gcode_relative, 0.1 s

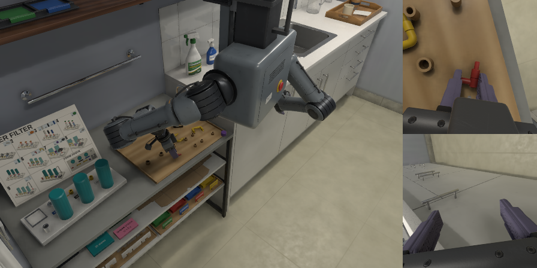R 18 -593 66, -4 -71 -70, -2 70 -71, 94. L 340 58 30, -21 -26 -94, -77 63 0, 28. Base. Camera -387 925 1118, 41 -64 -65, -84 -54 0

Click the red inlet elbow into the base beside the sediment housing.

T2 G91 G1 X7.3 Y10.0 Z5.1 A2.0 B-2.7 C-0.6 S0.0
